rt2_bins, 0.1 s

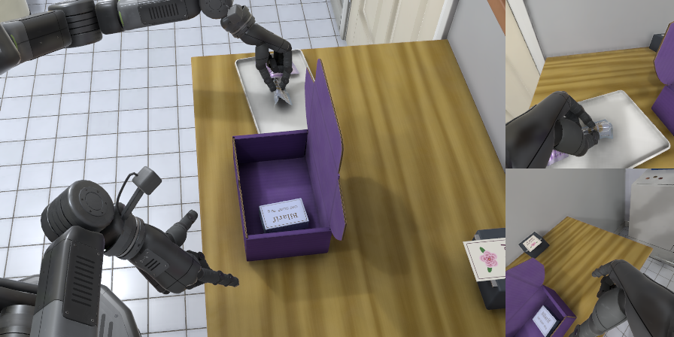R 473 -87 198, 50 57 -65, 51 -80 -31, 72, tips 15 -12 123, 16 105 124, 6 43 75, -10 40 66, -21 39 60. L 602 405 41, 10 -55 -83, -98 -18 0, 0, tips 16 -37 124, 16 -56 125, 6 -44 69, -10 -40 61, -21 -39 55. Base. Camera 521 -550 1013, 2 60 -80, 100 -3 0

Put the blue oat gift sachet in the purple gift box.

0 128 128 128 128 128 128 65 128 128 128 128 128 128 128 128 128 128 128 128 128 128 128 125 128 136 128 128 128 255 128 128 128 129 128 128 128 128 128 128 128 128 128 128 128 128 128 128
